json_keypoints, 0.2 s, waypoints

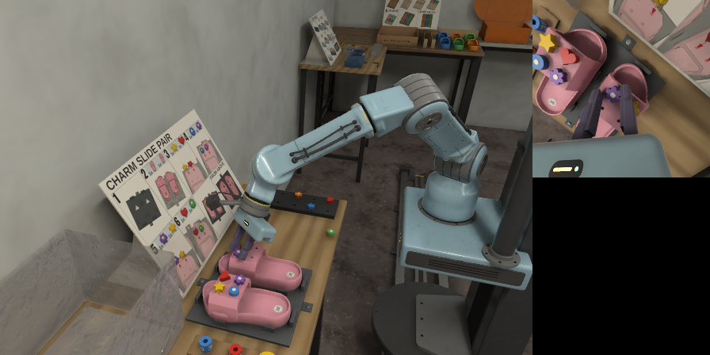R 548 493 86, 30 38 -88, 76 -65 -2, 27. Base. Camera 272 1150 673, 26 -82 -50, -95 -30 0
{"arm": {"points": [512.1, 448.0, 191.1, 530.4, 508.4, 86.4, 566.3, 477.9, 85.6]}, "base": [0.0, 0.0, 0.000]}

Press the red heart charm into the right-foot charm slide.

{"arm": {"points": [512.5, 447.6, 194.6, 526.9, 511.2, 89.9, 570.4, 474.3, 89.1]}}
